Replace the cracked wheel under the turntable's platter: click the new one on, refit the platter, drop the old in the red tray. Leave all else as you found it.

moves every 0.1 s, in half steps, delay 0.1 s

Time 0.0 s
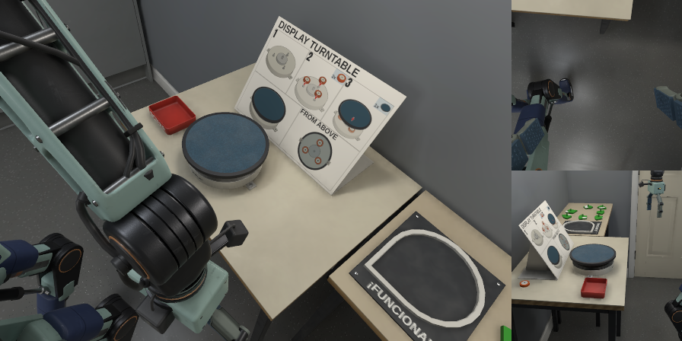C552 R485629283499600500585501448138e428505322

hold
B504501500
B514502500
B527504500
B539506500
B550508500
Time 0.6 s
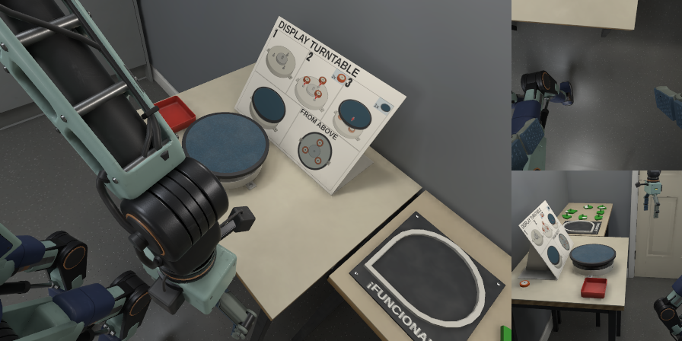C552 R488629290499600500585501448138e430505327

B557509500
B561510499
B560509499
B557509500
B551508500
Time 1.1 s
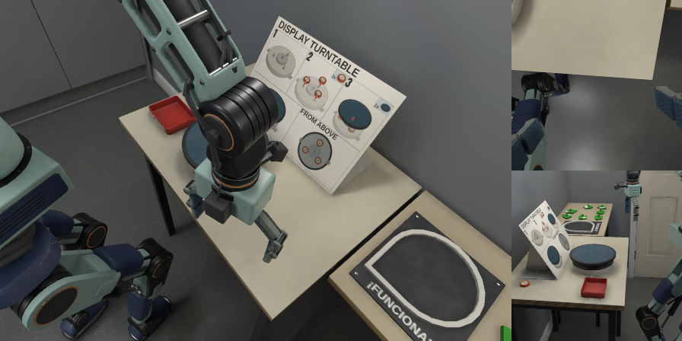C552 R500629320499600500585501448138e442505356

B544507500
B533505500
B521503500
hold
hold
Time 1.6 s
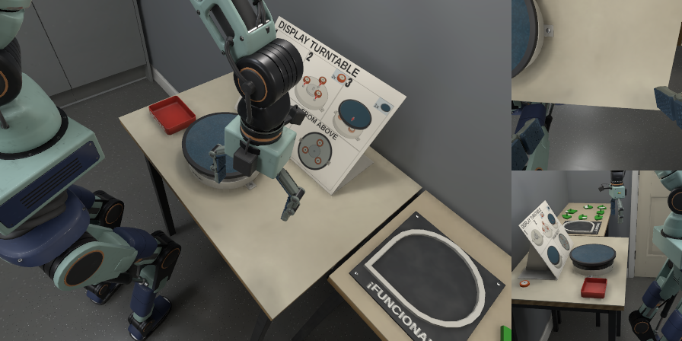C552 R507629338499600500585501448138e450505376

hold
hold
hold
hold
R494506505508506503460
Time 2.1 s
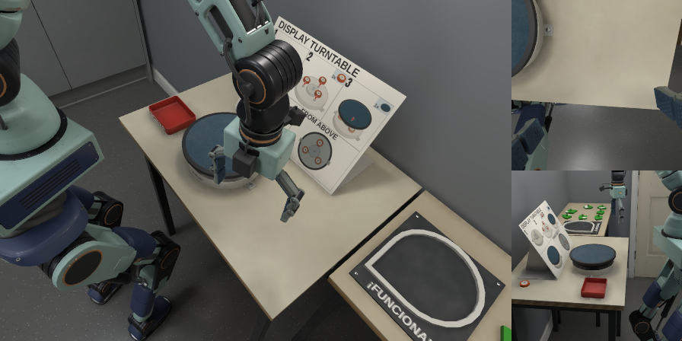C552 R507629337499600500585501448138e450505376

R487512510518512505460
R483516510525516506460
R480518514528518509460
R477520517531520510460
R476520515530522508460
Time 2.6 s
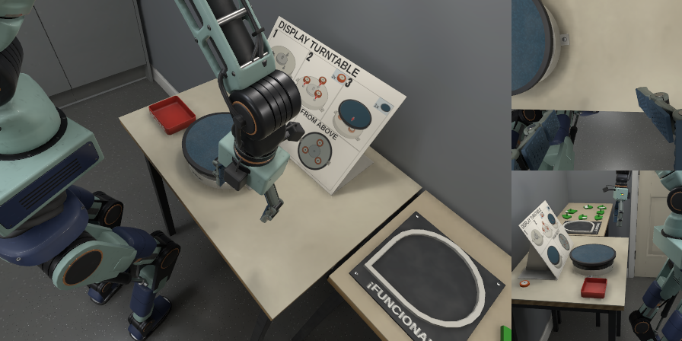C552 R503633340495598520577517438096e454507370

R476518515530522508460
R476518515530520508460
R478520514531520510468
R476520515531522510500
R479518516530522508500
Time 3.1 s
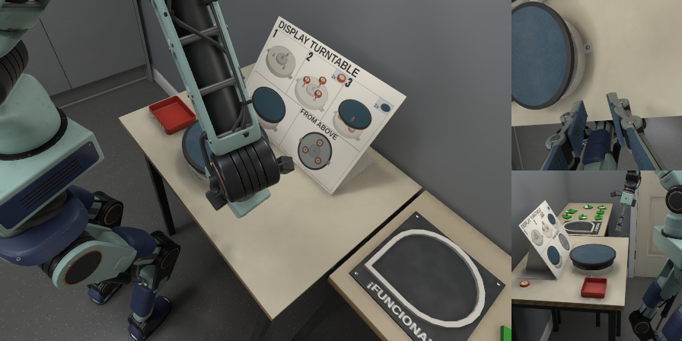C552 R497638344494588548561541433027e461512358

R476518515532522508500
R478518514530520508500
R478520514531520510500
R478520514531522510500
R478518514530522508500
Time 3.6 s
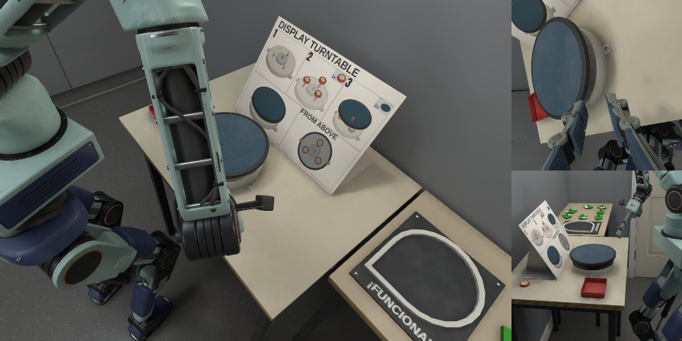C552 R491644349499569572543565438028e468521345

R478518514530520508500e523550454
R476518515531520510500
R478520514531522510500
R478518514530522508500
R478518514530520508500
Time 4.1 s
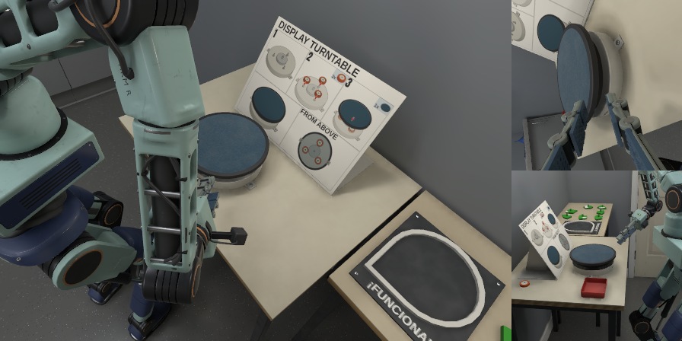C552 R485648353511546588525584452028e474535331

R478518514528520509500
R478520514528520509500
R478520514530522508500
R479518512530522508500
R477518512531520510500
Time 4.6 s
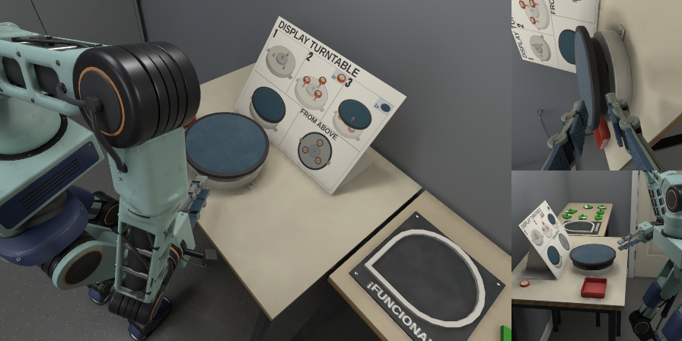C552 R479653357527522594511596475028e475552316

R478518514531520510500
R480516514526520508500
R484514509520516506500
R489510505515510504500e483540472
R495506502508504503500e487518482
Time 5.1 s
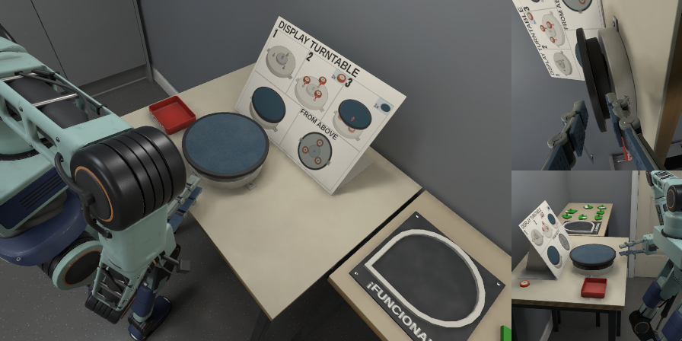C552 R474658360542501591501600498028e471571305

R498502501
hold
hold
R507492516
R517486534
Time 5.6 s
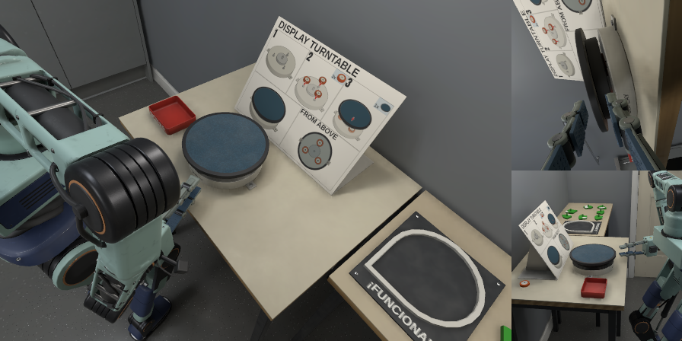C552 R474658361543500590500600500028e469574302

R520490539
R516498536
R513500529
R511500526
R507500515
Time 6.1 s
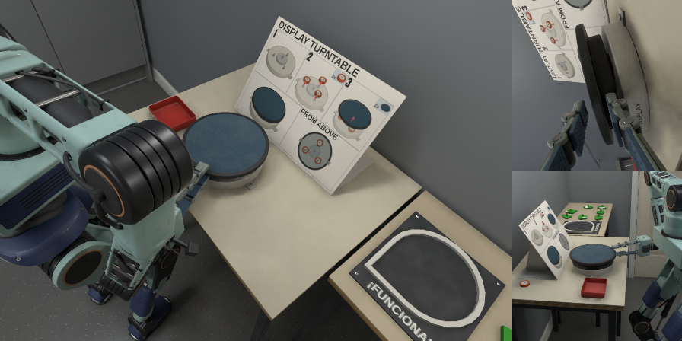C552 R478656370543500590500600500028e473571307

R502500504
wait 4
R499500498
hold
hold
hold
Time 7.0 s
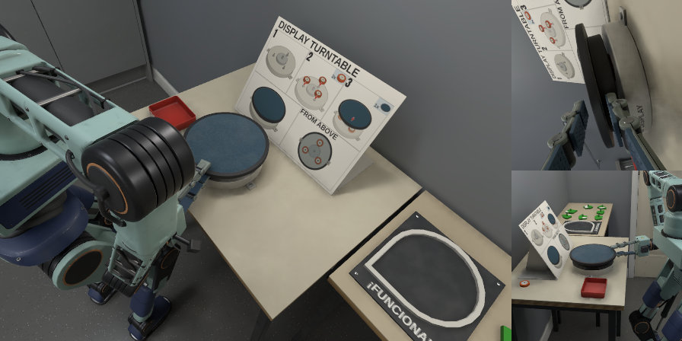C552 R479656371543500590500600500028e473571307

R500500500500500500472
hold
hold
hold
hold
hold
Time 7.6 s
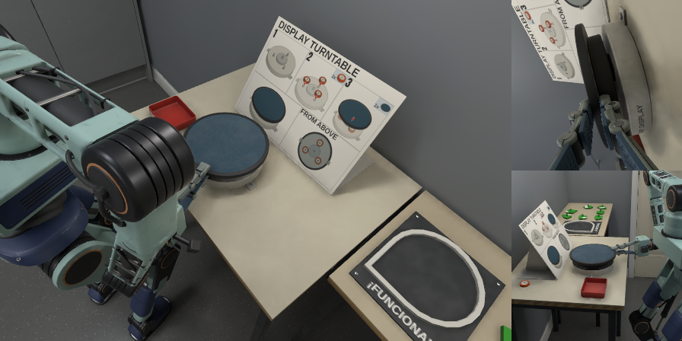C552 R479656371543500590500600500011e473571307

R500494500502500499500
R500482500505500498500
R500468500507500497500
R502458499
R509456481505502498500
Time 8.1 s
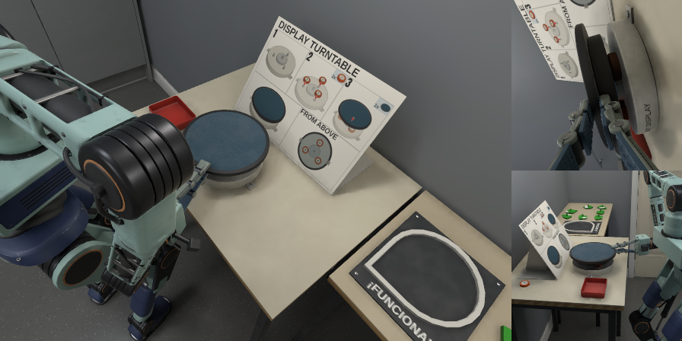C552 R479653371543498590501600501011e473569307

R519464450
R531478422e468474464
R538492413e462486456
R538500408e459498453
R538502408502504499500e456504452
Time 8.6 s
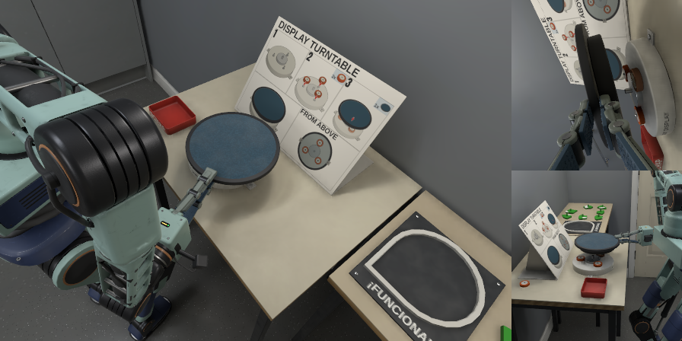C552 R485645356542497591501600503011e467561302

R539500406e454510451
R540500403502504499500e455514454
R539504406502504499500e457522458
R540510408e458534460
R535530416502504499500e468554468
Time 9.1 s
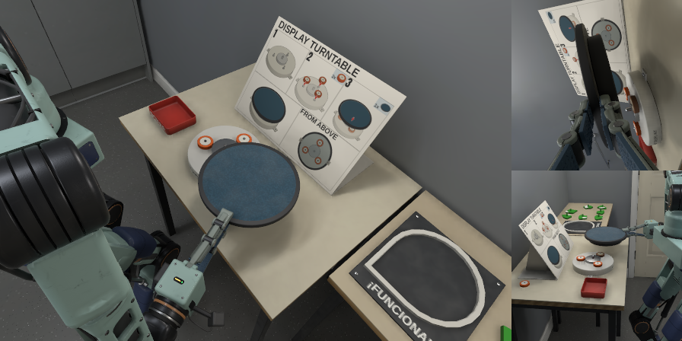C552 R495646330543497590501600503011e455563290

R526556436e469580470
R519566459e473584475
R508560483502506499500
R502538499
R501514502
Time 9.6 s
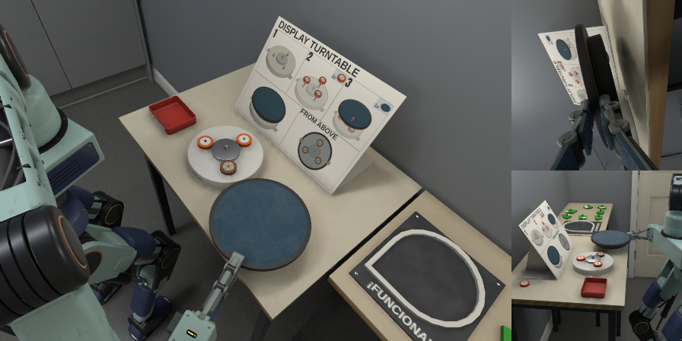C552 R501660315545497589501600503011e448582283

hold
hold
R501500502504500498500
hold
hold
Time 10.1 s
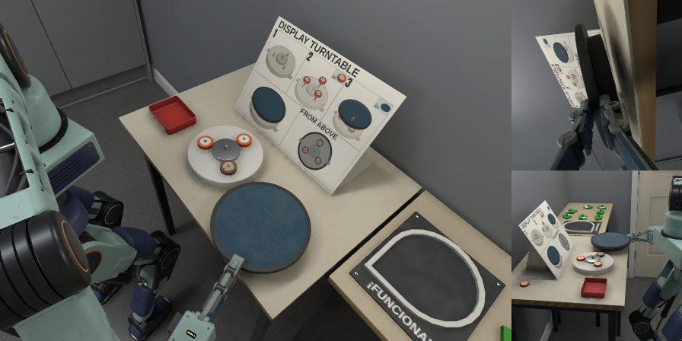C552 R501662315546497589501600503011e448584283

R501506502
R503516501
R503518501500500500500
R500514500496500502500
R500506500
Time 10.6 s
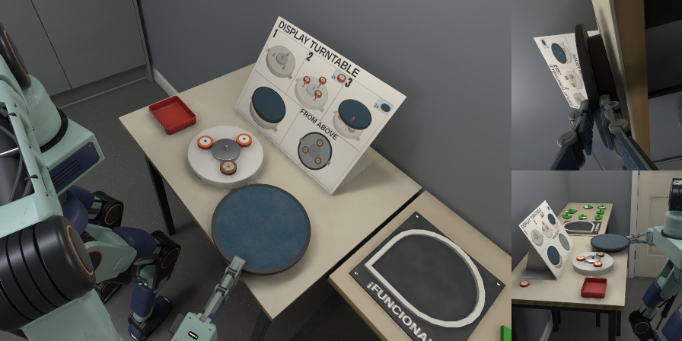C552 R502665315546497589501600502011e448587284

hold
hold
R500500500
R500500500498500501514
hold
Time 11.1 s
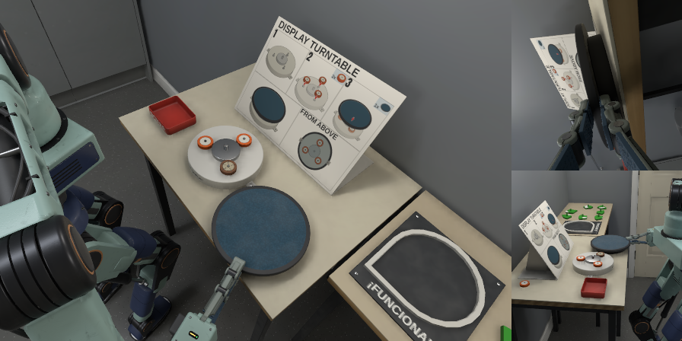C552 R502666315546499589500600501011e449587284

hold
hold
R498502496
R487500475
R478498455
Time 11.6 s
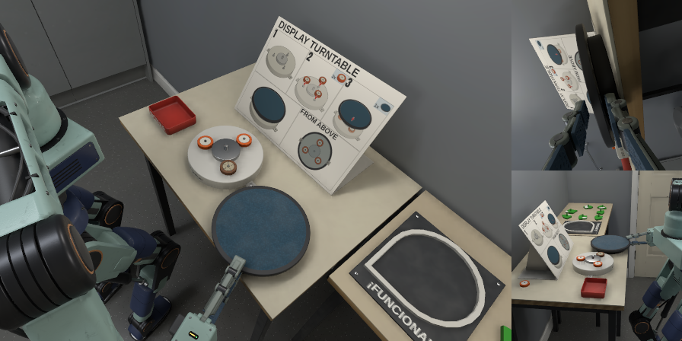C552 R501666314546500589500600500025e449586284

R476498452
R480498461
R488498477
hold
hold
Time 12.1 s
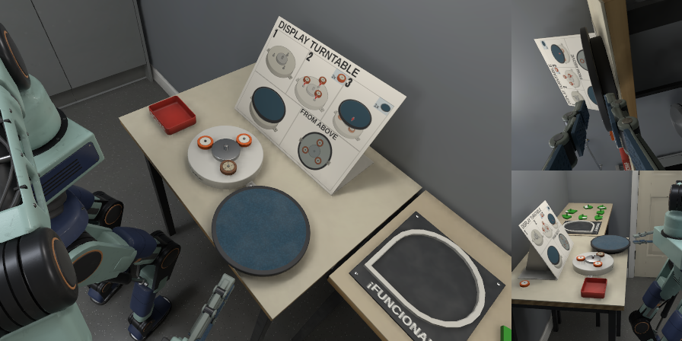C552 R496665305546500589500600500025e444589281

hold
R500482500492504506535
R501462502484508514500
R501450508478512519500
R500450515475514522500
R500452524473514523500
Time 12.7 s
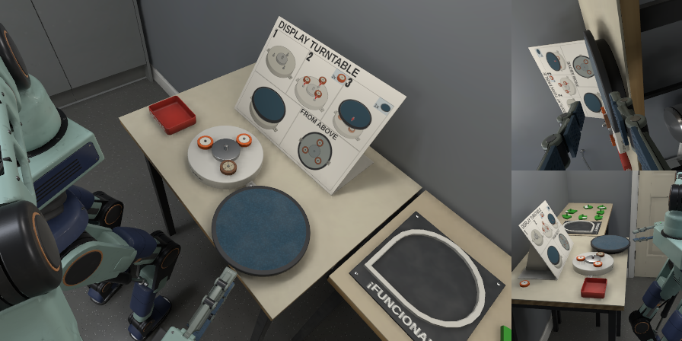C552 R497659306550513585491599491044e445571282

R498460534473514523500
R499470542473514523500
R499478551473514523500
R498486560476514524500e516402579
R499494566476514524500
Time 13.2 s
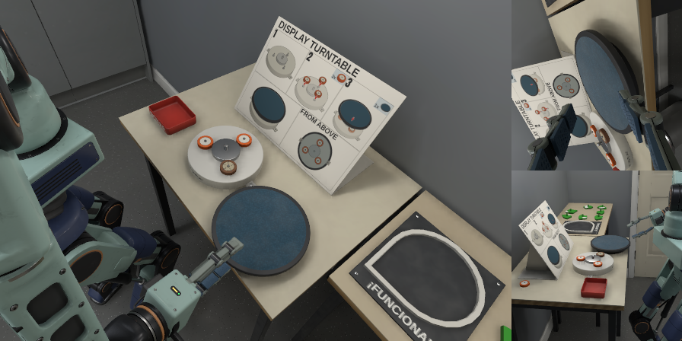C552 R496649316556545570467589470060e448535296

R499498571473514523500
R497500571473514523500
R496500574474514525500
R496500574476514524500
R498498573475514522500
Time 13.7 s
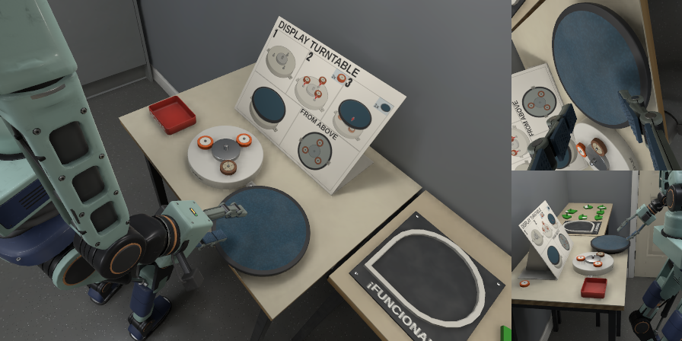C552 R496648335551572548443570456060e449513320

R498500573473514523500
R496500574474514525500
R496500574474514525500
R497498571475516522500
R495500572475516522500
